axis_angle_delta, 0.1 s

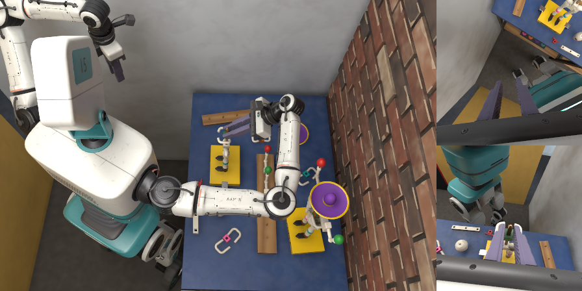R 376 -251 297, -36 63 -69, 87 49 0, 19. L 302 118 456, -1 0 -100, -39 -92 0, 30. Base. Camera -188 -535 1474, 38 22 -90, 51 -86 1

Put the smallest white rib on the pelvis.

right position: 0.0 -0.1 -3.0; rotation: -0.76 -0.56 -0.33 0.1; gripper: 0.0
left position: 0.0 0.0 0.0
base: 0.0 0.0 0.0
